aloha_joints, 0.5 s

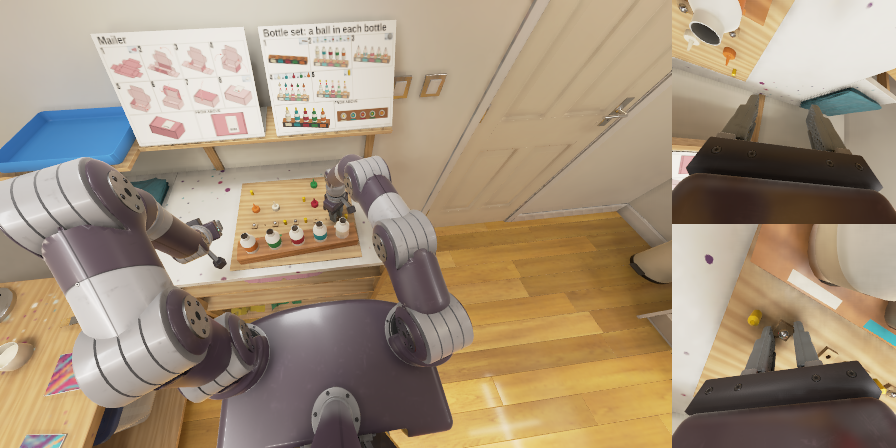R joints -13 62 16 61 0 41 -30, 551 -77 31, -1 0 -100, -68 73 0, 29. L joints 23 2 44 120 0 -31 0, 432 349 200, 66 28 -70, -39 92 0, 68. Torso joints 794. Base. Camera 12 -8 807, 54 -7 -84, -13 -99 0
[0.410, 0.029, 0.773, 2.090, -0.008, -0.548, -0.004, 0.72, -0.224, 1.086, 0.279, 1.073, -0.003, 0.713, -0.520, 0.30, 0.794, 0.000, 0.000, 0.000]

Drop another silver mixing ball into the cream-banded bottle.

[0.410, 0.029, 0.773, 2.090, -0.008, -0.549, -0.004, 0.72, -0.224, 1.082, 0.280, 1.076, -0.004, 0.714, -0.520, 0.09, 0.794, 0.000, 0.000, 0.000]
